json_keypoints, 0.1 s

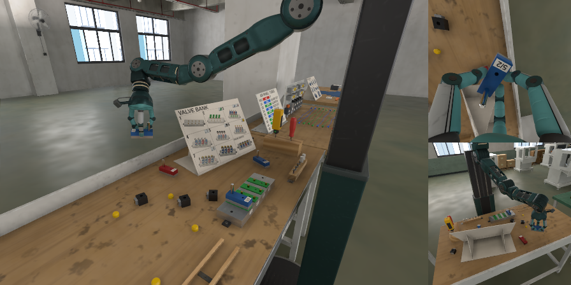R 604 181 203, 11 2 -99, 72 -69 7, 27, tips 0 -34 153, 13 8 151, -14 8 151. Base. Camera -92 733 493, 49 -78 -38, -85 -53 1
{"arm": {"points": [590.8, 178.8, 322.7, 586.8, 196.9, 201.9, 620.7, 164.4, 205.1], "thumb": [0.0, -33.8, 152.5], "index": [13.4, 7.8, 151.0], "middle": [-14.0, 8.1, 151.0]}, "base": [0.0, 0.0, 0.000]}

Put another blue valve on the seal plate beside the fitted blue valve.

{"arm": {"points": [590.3, 179.0, 331.7, 591.8, 191.8, 211.3, 614.6, 170.0, 213.5], "thumb": [0.0, -20.9, 148.6], "index": [11.3, -0.3, 148.3], "middle": [-12.8, 0.5, 148.7]}}
